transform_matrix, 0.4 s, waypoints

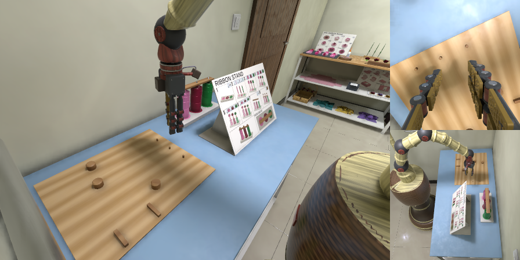R 640 3 924, -1 -1 -100, -88 47 0, 43. Base. Camera 288 416 1262, 44 -70 -55, -83 -56 5
matrix: -0.472 -0.882 -0.005 0.640 -0.882 0.472 -0.006 0.003 0.008 0.002 -1.000 0.924; gripper: 0.043
base: 0.000 0.000 0.000

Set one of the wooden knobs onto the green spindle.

matrix: -0.587 -0.810 -0.005 0.585 -0.810 0.587 0.001 0.150 0.002 0.005 -1.000 0.861
